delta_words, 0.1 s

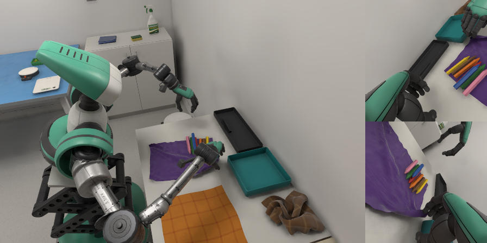R 101 742 650, 39 92 9, -8 -7 99, 42, tips 15 19 124, 21 75 126, 4 75 126, -13 76 122, -28 78 109. L -17 676 935, 0 100 0, -99 0 12, 40, tips 15 -19 124, 21 -75 126, 4 -74 125, -13 -75 122, -28 -77 110. Base. Camera 802, -3 63 78, 100 5 0

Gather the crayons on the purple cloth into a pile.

R left 11 up 13 away 8 cw 8 tipleft 5 open 2t500499500i500501500m500501500r500501500l500501500 L right 0 close 1t500500500i500500500m500500500r500500500l500500500 B500500500
